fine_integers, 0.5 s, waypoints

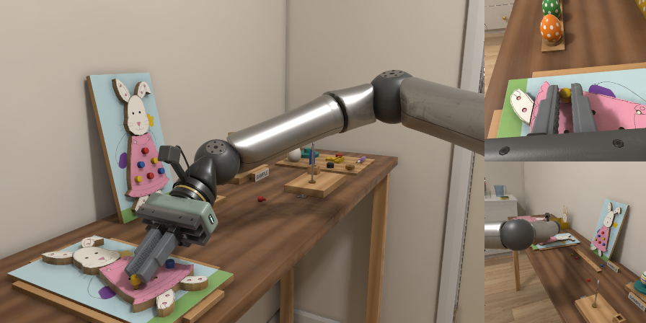R 563 231 848, 0 87 -50, 100 0 0, 12. Camera 160 632 1129, 50 -84 -23, -86 -51 -1
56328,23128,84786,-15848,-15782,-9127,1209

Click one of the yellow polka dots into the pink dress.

56335,23108,83104,-15867,-15771,-9088,43
